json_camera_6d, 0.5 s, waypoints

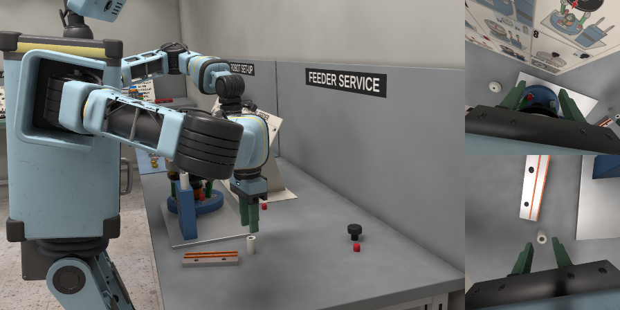R 41 166 1047, 6 97 24, -40 -20 90, 37. L 5 -9 1384, 6 97 24, 40 20 -90, 66. Base. Camera 494, -6 -97 -24
{"right": {"position": [0.041, 0.166, 1.047], "rotation": [-0.916, 0.147, -0.373, -0.397, -0.199, 0.896], "gripper": 0.037}, "left": {"position": [0.005, -0.009, 1.384], "rotation": [0.916, -0.150, 0.371, 0.396, 0.199, -0.897], "gripper": 0.066}, "base": [0.000, 0.000, 0.000]}

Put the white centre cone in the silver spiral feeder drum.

{"right": {"position": [0.041, 0.166, 1.047], "rotation": [-0.916, 0.147, -0.373, -0.397, -0.199, 0.896], "gripper": 0.037}, "left": {"position": [-0.113, 0.012, 1.478], "rotation": [0.916, -0.148, 0.373, 0.397, 0.201, -0.895], "gripper": 0.066}, "base": [0.000, 0.000, 0.000]}
